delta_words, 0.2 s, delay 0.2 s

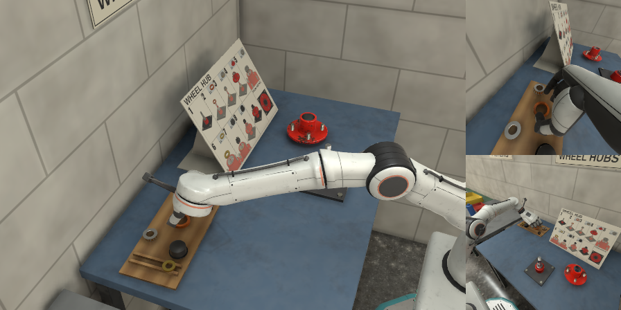R -180 958 928, -41 90 16, 35 0 93, 36, tips 19 27 163, 22 106 165, 9 62 106, -14 57 94, -30 55 85. Base. Camera 1015, -2 64 77, 100 3 0

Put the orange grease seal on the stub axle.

R down 7 tipaway 0 open 1t502499500i500500500m500500500r500500500l500500500 B500500500
